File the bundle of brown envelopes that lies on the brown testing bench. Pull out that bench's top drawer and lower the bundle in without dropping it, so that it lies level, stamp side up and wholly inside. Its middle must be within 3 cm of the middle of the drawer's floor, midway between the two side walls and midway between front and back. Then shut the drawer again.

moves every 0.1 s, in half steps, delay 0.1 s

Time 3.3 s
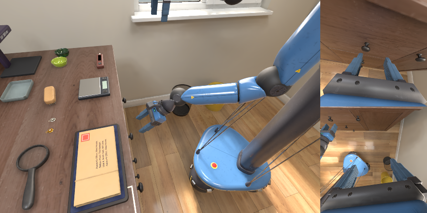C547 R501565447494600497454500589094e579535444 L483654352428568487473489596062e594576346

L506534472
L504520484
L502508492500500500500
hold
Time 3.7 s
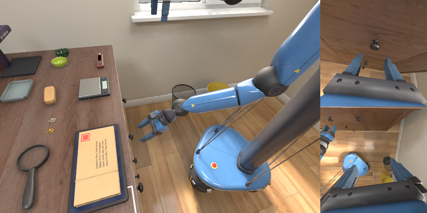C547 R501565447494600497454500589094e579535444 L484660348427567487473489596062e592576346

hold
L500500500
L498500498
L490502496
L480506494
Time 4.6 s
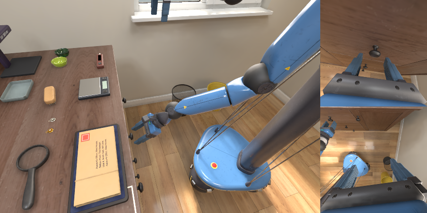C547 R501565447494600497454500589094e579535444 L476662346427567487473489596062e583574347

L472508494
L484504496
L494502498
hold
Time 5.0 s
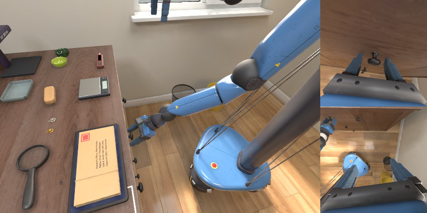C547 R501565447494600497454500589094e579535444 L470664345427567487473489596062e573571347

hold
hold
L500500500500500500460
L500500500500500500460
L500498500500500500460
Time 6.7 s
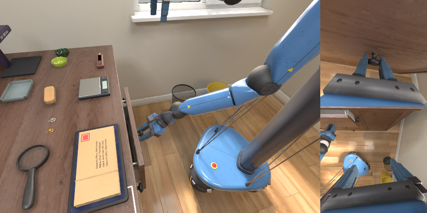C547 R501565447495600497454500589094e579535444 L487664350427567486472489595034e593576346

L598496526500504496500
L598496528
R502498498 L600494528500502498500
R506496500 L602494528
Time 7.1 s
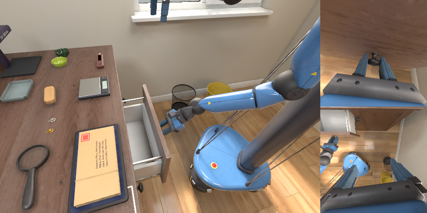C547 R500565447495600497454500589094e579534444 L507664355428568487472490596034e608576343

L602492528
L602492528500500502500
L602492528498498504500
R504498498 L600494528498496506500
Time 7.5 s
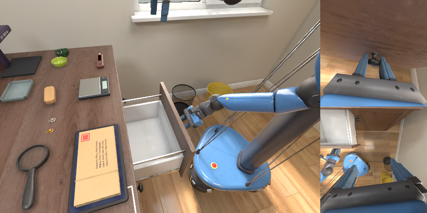C547 R501565447495600497454500589094e579535444 L532664363428568486472490595034e621573328

L594496528498496506500
L584496526
L570498522
L550498518
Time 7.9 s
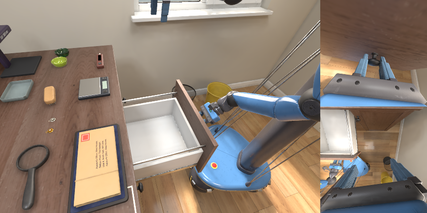C547 R501565447495600497454500589094e579535444 L552663368426566485471490595034e609572318

L532500512
R502498500 L518500508
L508500506500500500500
hold
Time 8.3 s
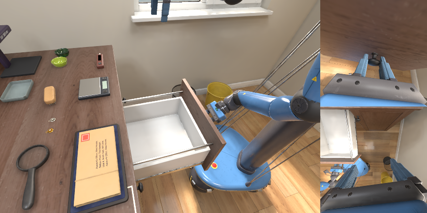C547 R501565447494600497454500589094e579535444 L556663369426566485471490595034e606572318

hold
L500500504500500500516
hold
hold
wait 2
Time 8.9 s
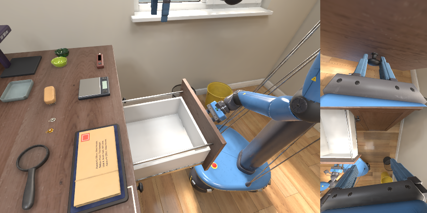C547 R501565447494600497454500589094e579535444 L556663370426566485471490595049e605573318

hold
L502496500
L506482500500500496500
R500500500 L512466502502500492500
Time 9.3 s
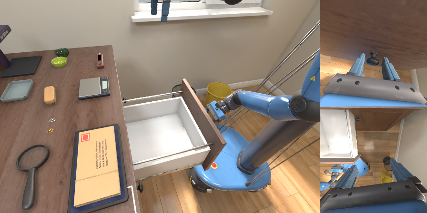C547 R501565447494600497454500589094e579535444 L557662370426566484471490595050e605572317

L514444506504500490500
L514424510502500490500
L510408514502500492500
L502400516502500494500
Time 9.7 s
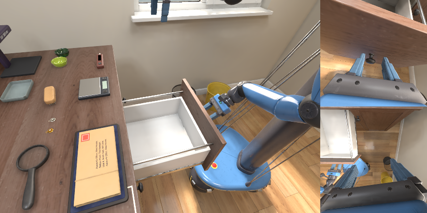C547 R501565447494600497454500589094e579535444 L560648372432572486470490595050e606569308

L494400514502496496500
L486404512504494498500
L472412506510488502500
L456420498516482506500
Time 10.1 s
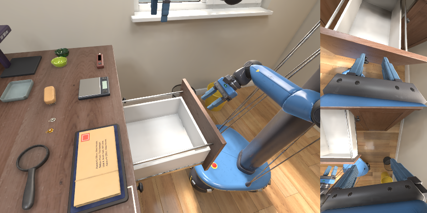C547 R501565447494600497454500589094e579535444 L558627375435574487467488594050e611567305

L444430490520478508500
L436438484522474508500
L426450474522472508500
L420464464522474508500
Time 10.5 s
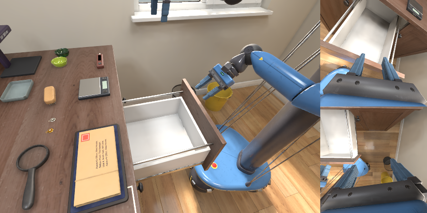C547 R501565447494600497454500589094e579535444 L547613373434574486454474585050e620567308

L416474456520474508500
L412478450520474508500
L410482446522474508500
L410484444522474508500
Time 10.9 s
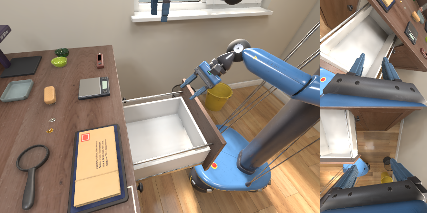C547 R501565447494600497454500589094e579535444 L526606362433573485439457566050e631570328

L408482444520474508500
L408482444520474508500
L410484444522476508500
L410484444522476506500
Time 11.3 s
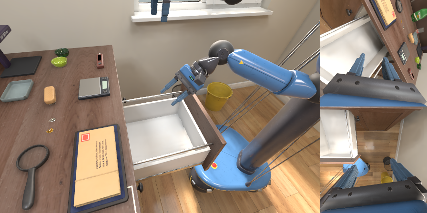C547 R501565447494600497454500589094e579535444 L506603349432572484430444545050e621575341

L414486442520474506500
L420488436520474506500
L430492426520478506500
L436496418518478506500
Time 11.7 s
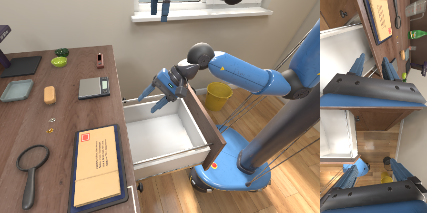C547 R501565447494600497454500589094e579535444 L488600335432571483427435522050e604576345

L440500414516478506500
L444502412516480506500
L446502410518480506500
L446502412518480504500
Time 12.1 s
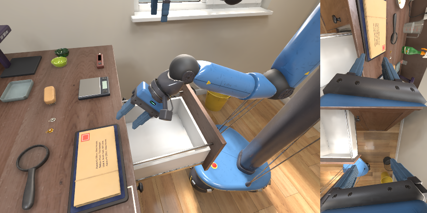C547 R501565447494600497454500589094e579535444 L474600316432571482428431501050e589575341

L448502418516480504500
L454500428512482504500
L468500446508488504500
R502498500 L480500468506492502500
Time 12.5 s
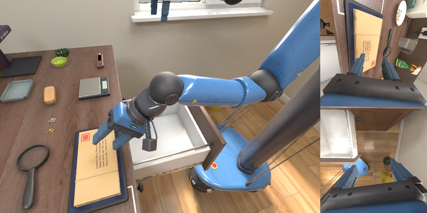C547 R501565447494600497454500589094e579535444 L465600300432571481431429485050e579573336

L492498484
hold
L502500502500500500500
hold
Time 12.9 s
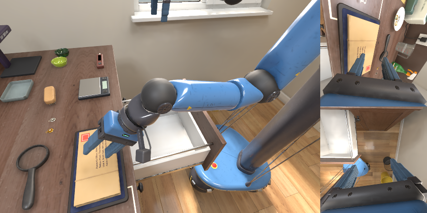C547 R501565447494600497454500589094e579535444 L462600295432571480432429481050e576572334

hold
hold
L490504498
L478510498
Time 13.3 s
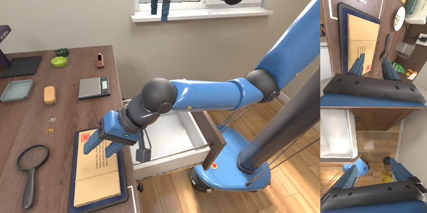C547 R501565447494600497454500589094e579535444 L461601295432571480432429481050e575571334

L468514498
L462516498
L460516496
L460516496
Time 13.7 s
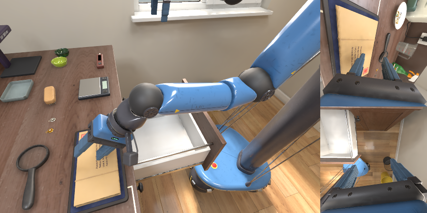C547 R501565447494600497454500589094e579535444 L454604295432571480432429481050e570569333

L466520496
L474524498
L486522498
L496516500
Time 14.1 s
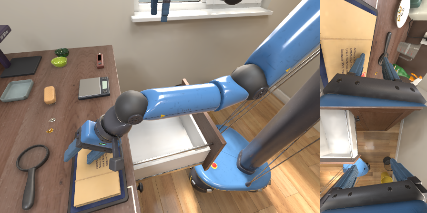C547 R501565447494600497454500589094e579535444 L447609294432571480432429481050e563566331

L506510510500498500500
L514510524500494500500
L522510536500492498500
L528510542500490498500
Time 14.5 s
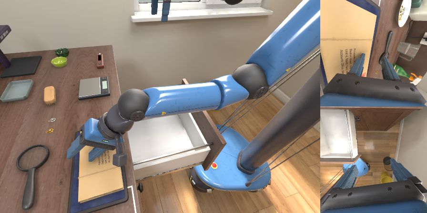C547 R502564447494600497454500589094e579535444 L449609298432570477433429478049e566568334

L528510546502490498500
L530510546502490498500
L528510542500490498500
L528510540500490498500
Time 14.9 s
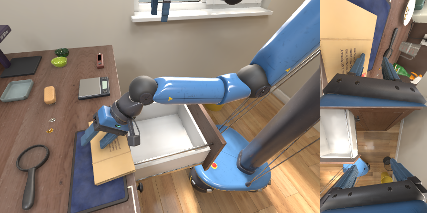C547 R502564447494600497454500589094e579535444 L455609308434570472435429473049e572571339

L522510532500492498500
L516508522500494498500
L510498512500498502500
L512486508498500504500
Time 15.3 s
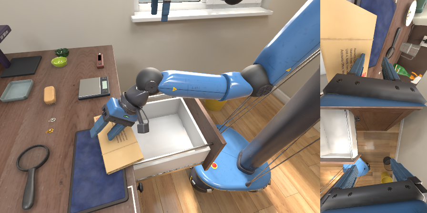C547 R501564447494600497454500589094e579535444 L458609314435570470436429471049e575572341

L528478512494500512500
L548478520490500522500
L562484528488500526500
L568490532488500528500
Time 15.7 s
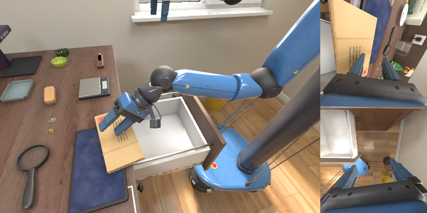C547 R501565447494600497454500589094e579535444 L468605318426558465447419476050e591576344

L570494532486500528500
L568500530486500528500
L556512524488500530500
L544522518488500528500
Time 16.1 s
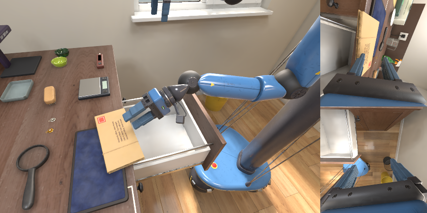C547 R501565447494600497454500589094e579535444 L482606324416537460466407484050e611576344

L530530514488500526500
L518536510488500524500
L512536506490500520500
L508524504494500516500
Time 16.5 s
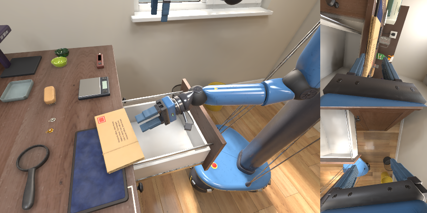C547 R501564447494600497454500589094e579535444 L487613327411519458483402493050e614576343

L504512502496502510500
L502504502
L502500500
hold
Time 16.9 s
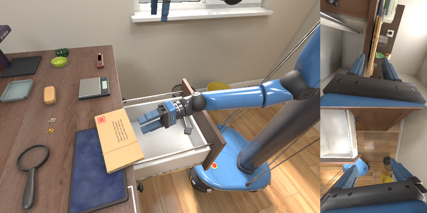C547 R501565447494600497454500589094e579535444 L487615327410514459487401495050e613576343

hold
L494500496
L484500492500498500500
L474502488
L468502486
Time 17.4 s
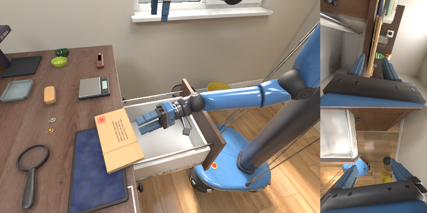C547 R501565447494600497454500589094e579535444 L485615326410514458487401495050e612576344

L468502486
L472500488500498500500
L482500492
L488500494
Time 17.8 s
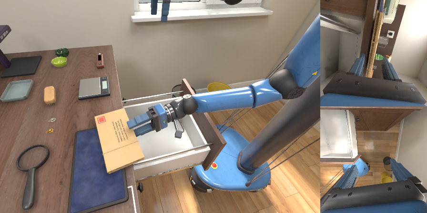C547 R501565447494600497454500589094e579535444 L478615323411514457487401495050e604576344

hold
hold
hold
L500498500500500500460
L500500500500500500460
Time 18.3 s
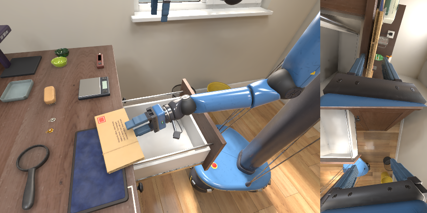C547 R501565447494600497454500589094e579535444 L477616323411514457487401495050e603576344

L500500500500500500460
L500498500500500500460
L500498500500500500473
hold
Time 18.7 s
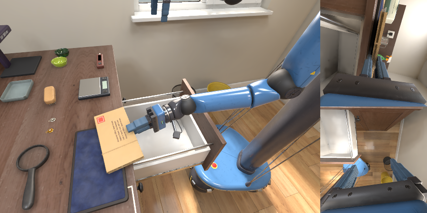C547 R501565447494600497454500589094e579535444 L477615322411513457488401495013e603576344

hold
hold
L504500500502500496500
L506490500504500490500
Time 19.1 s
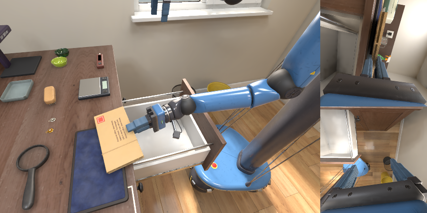C547 R501565447494600497454500589094e579535444 L477615323411513457488401495013e604576344

L508476500508500486500
L512464502508500484500
L514458508508500482500
L520458522510502478500
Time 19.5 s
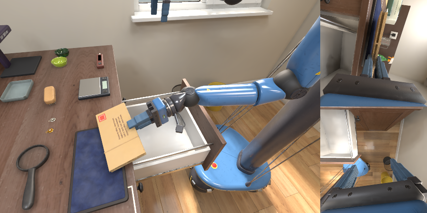C547 R501565447494600497454500589094e579535444 L480608323413527458475404488013e609576344

L526460538512506474500
L530466550512508472500
L532472556512510472500
L528478562512512472500
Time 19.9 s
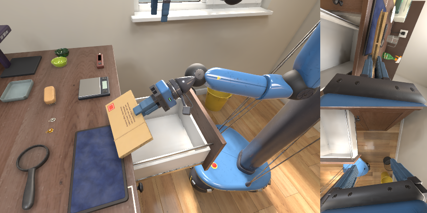C547 R501565447494600497454500589094e579535444 L486600334419548466455413481013e613576343

L524484564510512472500
L520490560508512474500
L516494554508510478500
L512496540506508484500
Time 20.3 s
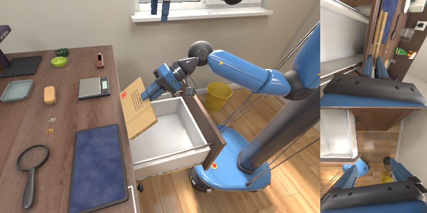C547 R501565447494600497454500589094e579535444 L491597347428566477437424481013e610576343

L508496526504506490500
L504498512
L500500502500500498500
L500500500
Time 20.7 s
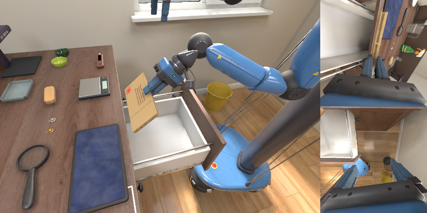C547 R501565447494600497454500589094e579535444 L492597351431569480433428481013e608576343

hold
L500502500
L500514498
L500530498500500498500
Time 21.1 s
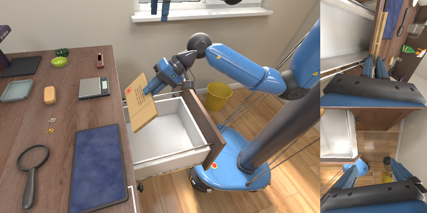C547 R501565447494600497454500589094e579535444 L492599350431570480433428481013e608576343

L498554498502500496500
L496574496502500494500
L496586496502500492500
L496592498502500492500
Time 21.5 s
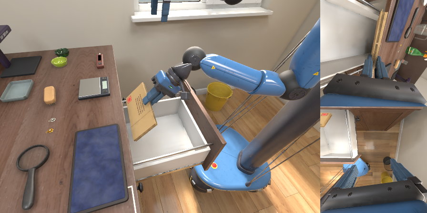C547 R501565447494600497454500589094e579535444 L491614350435573481430432480013e607576344

L496594498
L496594498502500498500
L498594498
L498594498
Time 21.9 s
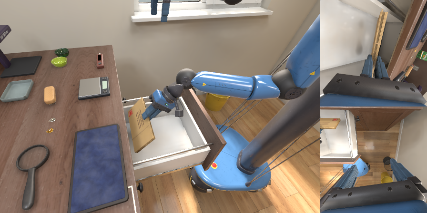C547 R501565447494600497454500589094e579535444 L490636349436575482428434479013e604576344

L496594498498500502500
L494592498
L492586498500500504500
L488576496500500506500
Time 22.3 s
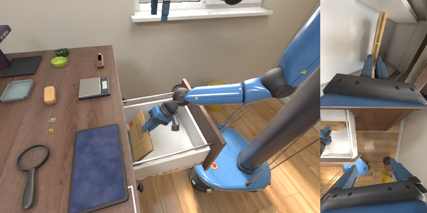C547 R501565447494600497454500589094e579535444 L488657349435574481429432480013e596576346

L488558496498500504500
L488540498498500504500
L492524498498500504500
L496514498
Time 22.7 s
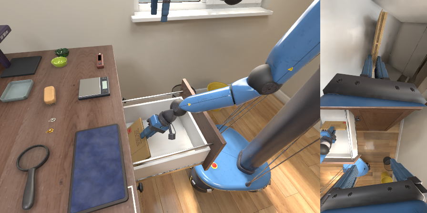C547 R501565447494600497454500589094e579535444 L486667348432571480432430481013e586575348

L496506500500500502500
hold
hold
hold
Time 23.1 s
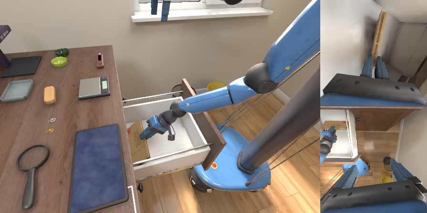C547 R501565447494600497454500589094e579535444 L485668348432570480432429481013e585574348

L500504500502500500540
L502504500502500500540
L502508500502500498540
L502510500502500498540
L500512502502500500540
